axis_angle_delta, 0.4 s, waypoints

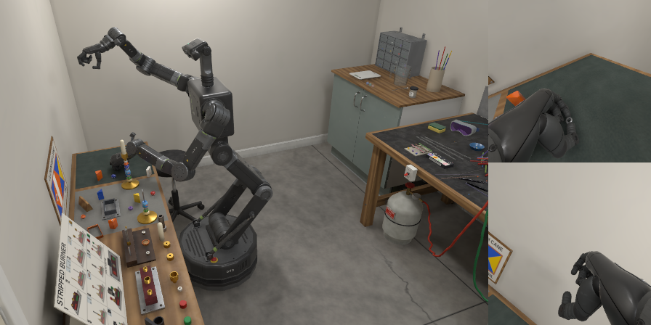R 561 -207 1381, 40 16 -90, 89 16 42, 22, tips 16 21 106, 17 72 108, 6 43 74, -10 40 66, -22 39 60. L 504 -102 847, -2 -41 -91, -98 17 -6, 3, tips 18 -33 106, 18 -59 108, 6 -43 74, -10 -40 66, -21 -39 60. Base. Camera 465 1844 1943, -29 -81 -51, -94 34 -1

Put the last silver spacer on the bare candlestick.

right position: 0.1 0.0 0.0; gripper: 2.2; index: 0.0 0.0 0.0; middle: 0.0 0.0 -0.1; little: 0.0 0.0 0.0
left position: -0.3 0.1 2.5; rotation: 0.75 0.57 0.33 0.1; gripper: 0.0; thumb: 0.0 -0.3 -0.1; index: 0.1 0.4 -0.3; middle: 0.0 0.0 -0.5; ring: 0.0 0.0 -0.5; little: 0.1 -0.1 -0.4
base: 0.0 0.0 0.0
